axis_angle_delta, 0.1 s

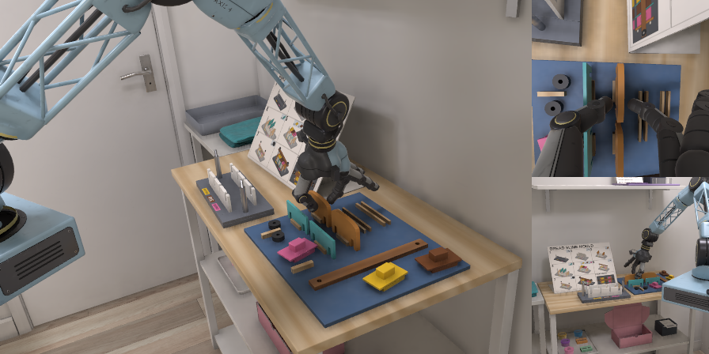R 686 -304 73, 25 21 -95, 84 -54 11, 25, tips 0 -25 176, 30 123 158, 0 23 178, -30 125 157. Camera -215 -858 633, 71 57 -42, 58 -81 -11

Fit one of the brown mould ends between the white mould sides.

position: 0.0 0.0 0.0; gripper: 1.4; thumb: 0.0 0.6 0.0; index: 0.0 0.2 -0.1; middle: 0.0 -0.5 0.0; ring: 0.0 0.0 0.0
